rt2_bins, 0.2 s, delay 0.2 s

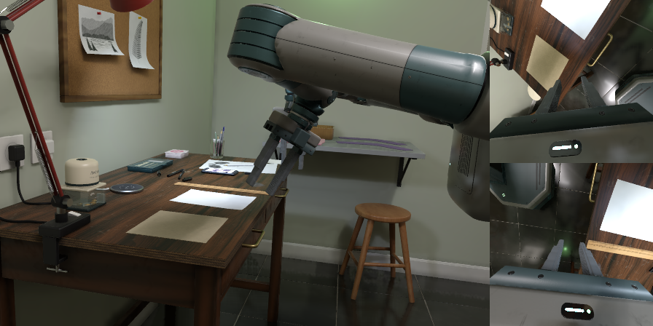R 499 -332 852, 0 0 -100, 100 1 0, 40. L 536 -52 846, 44 17 -88, -66 -60 -44, 51. Base. Camera 363 920 1072, 21 -96 -18, -97 -22 5

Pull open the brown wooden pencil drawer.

0 128 128 128 128 128 128 175 118 109 116 139 118 103 191 128 128 128
